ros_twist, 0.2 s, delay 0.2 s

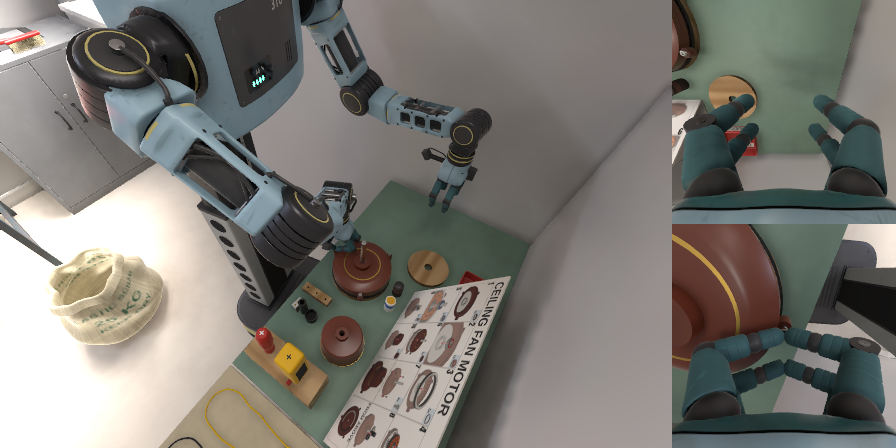R 253 -7 826, 0 0 -100, -100 -9 0, 0, tips 19 -7 109, 19 8 109, -19 6 108, -19 -6 108. L 485 189 952, 0 0 -100, 18 98 0, 60, tips 18 38 131, 19 -39 131, -19 -38 131, -19 38 131. Base. Camera 475 -452 1583, -28 54 -79, 90 43 -2

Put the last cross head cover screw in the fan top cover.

right_twist: {linear: {x: 0.000, y: 0.001, z: 0.003}, angular: {x: 0.00, y: 0.00, z: 0.00}}
right_gripper: {position: 0.007}
right_thumb: {thumb_x: 0.000, thumb_y: -0.026, thumb_z: 0.004}
right_index: {index_x: 0.000, index_y: 0.030, index_z: 0.000}
right_middle: {middle_x: 0.000, middle_y: 0.018, middle_z: 0.001}
right_ring: {ring_x: 0.000, ring_y: -0.031, ring_z: 0.001}
left_twist: {linear: {x: 0.000, y: 0.000, z: 0.000}, angular: {x: 0.00, y: 0.00, z: 0.00}}
left_gripper: {position: 0.060}
left_thumb: {thumb_x: 0.000, thumb_y: 0.000, thumb_z: 0.000}
left_index: {index_x: 0.000, index_y: 0.000, index_z: 0.000}
left_middle: {middle_x: 0.000, middle_y: 0.000, middle_z: 0.000}
left_ring: {ring_x: 0.000, ring_y: 0.000, ring_z: 0.000}
cmd_vel: {linear: {x: 0.000, y: 0.000}, angular: {z: 0.00}}
